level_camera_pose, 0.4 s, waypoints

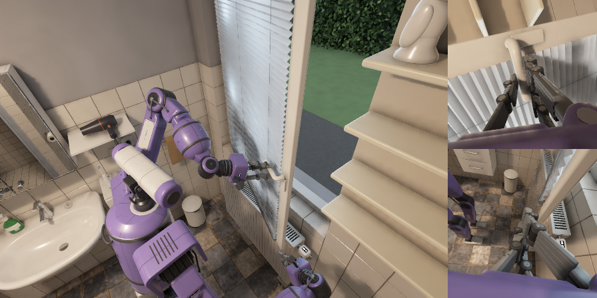R 163 1116 483, -35 64 68, 89 1 45, 0. L 107 654 647, 92 33 22, -33 94 -7, 17. Camera 2064, -7 64 77, 99 11 0
R541779371465564568589501545000 L527664412592533522467594493017

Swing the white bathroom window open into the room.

R541779371465564568589500545001 L515663410592533519467594495000
